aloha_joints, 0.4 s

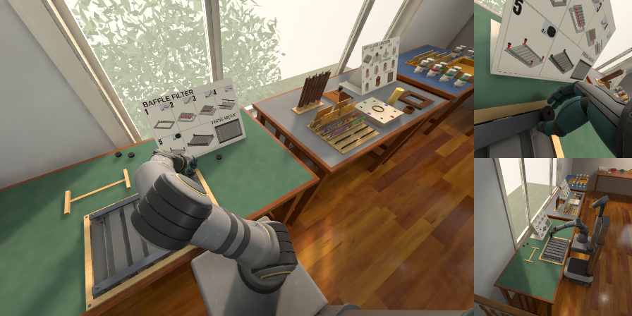R joints -68 35 -54 111 -14 37 85, 486 68 52, 0 0 -100, 61 -79 0, 36, tips 13 15 105, 20 64 106, 5 63 105. Torso joints 482. Base. Camera 6 120 651, 56 -33 -76, -51 -86 0
[-1.179, 0.603, -0.935, 1.939, -0.243, 0.639, 1.475, 0.45, 0.013, 0.015, 0.105, 0.020, 0.064, 0.106, 0.005, 0.063, 0.105, 0.482, 0.000, 0.000, 0.000]

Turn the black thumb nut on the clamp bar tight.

[-0.989, 0.348, -0.790, 2.157, -0.441, 0.196, 0.985, 0.33, 0.013, 0.021, 0.105, 0.020, 0.058, 0.106, 0.005, 0.058, 0.105, 0.482, 0.000, 0.000, 0.000]
